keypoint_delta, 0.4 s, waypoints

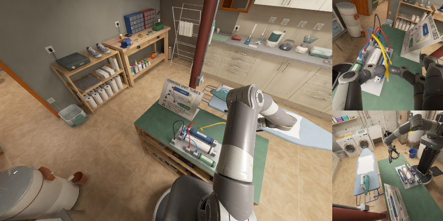R 424 697 465, -74 59 33, 33 -11 94, 5, tips 0 -17 158, 30 93 177, 0 12 160, -30 94 177. Base. Camera 992, 0 76 65, 100 0 0

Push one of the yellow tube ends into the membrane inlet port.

R487533420520463583530466565t500507496i500500500m500487493r500500500
